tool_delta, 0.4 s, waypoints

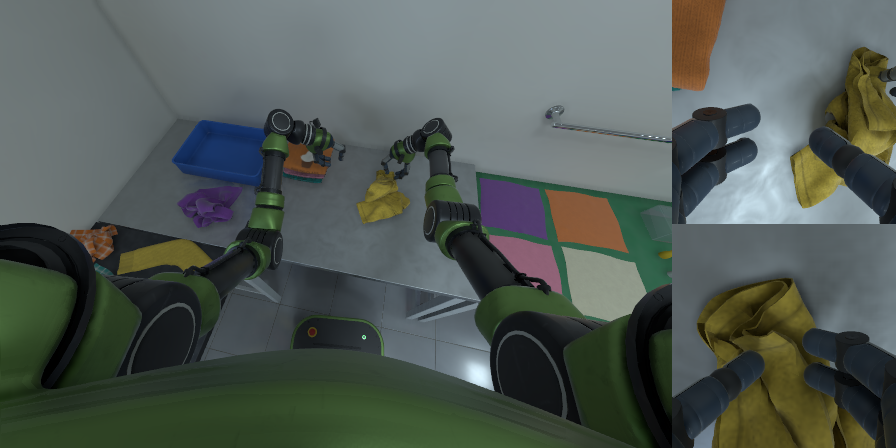R 228 733 619, -10 99 1, 94 10 -32, 23, tips 0 -21 145, 12 20 147, -12 19 147. L -8 622 587, 40 89 20, 91 -40 -4, 30, tips 0 24 145, 12 -23 146, -12 -23 147. Base. Head 5 62. Camera 784, 0 88 47, 100 0 0

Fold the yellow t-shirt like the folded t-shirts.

R501502515500501499501t500501499i500500500m500500499 L500500500499500501499t500500500i500500500m500501500 B500500500
